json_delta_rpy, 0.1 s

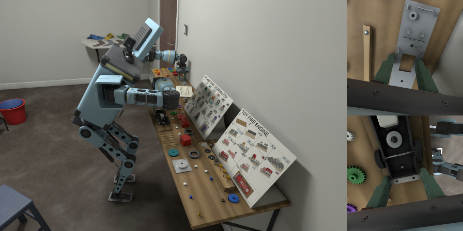R 324 -16 43, 0 -1 -100, -97 -26 0, 55. L 522 621 16, 1 0 -100, 97 23 1, 40. Base. Camera 375 -1481 871, 3 86 -51, 100 -2 4

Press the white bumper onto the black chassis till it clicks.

{"right": {"grip": 0.42}, "left": {"position": {"x": 0.6, "y": -0.1, "z": 3.1}, "grip": 0.37}}
